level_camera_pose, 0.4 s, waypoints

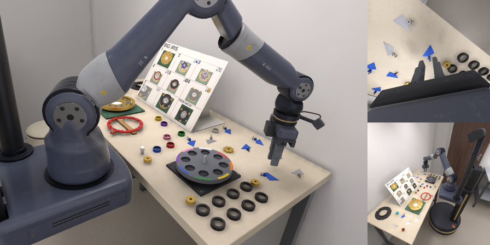R 303 403 655, -1 100 0, -6 0 -100, 22. Base. Camera 468, 4 43 90, 100 -9 0
R576601414499600500494500400022 B500500500

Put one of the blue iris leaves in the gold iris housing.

R576603414499600500494500400022
